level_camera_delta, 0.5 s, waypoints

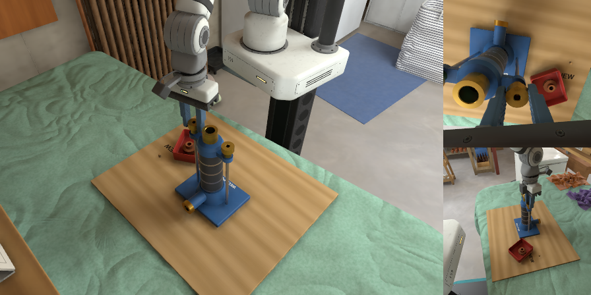R -65 505 581, 0 100 0, -87 0 50, 28. Camera 1538, 0 71 70, 100 0 0

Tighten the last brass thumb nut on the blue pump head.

R501500501500618500472
